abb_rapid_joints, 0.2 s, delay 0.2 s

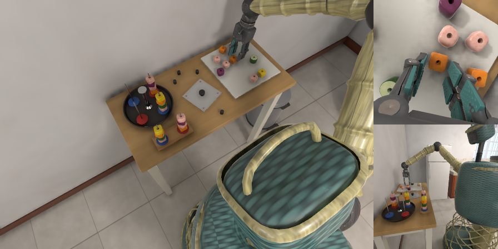R joints 134 23 26 91 -27 -60 79, 794 -191 52, -12 18 -98, 85 52 -1, 40. Torso joints 467. Base. Camera 50 148 905, 44 -3 -90, -19 -98 -6
MoveAbsJ [134.4,23.3,25.7,90.7,-26.7,-59.8,79.4], vmax, fine, tool0;
g_MoveTo 40.3;
Set_torso [466.7];
Set_base [0.0,0.0,0.0];

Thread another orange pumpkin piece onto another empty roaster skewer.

MoveAbsJ [133.7,23.1,25.3,90.9,-26.7,-58.5,79.1], vmax, fine, tool0;
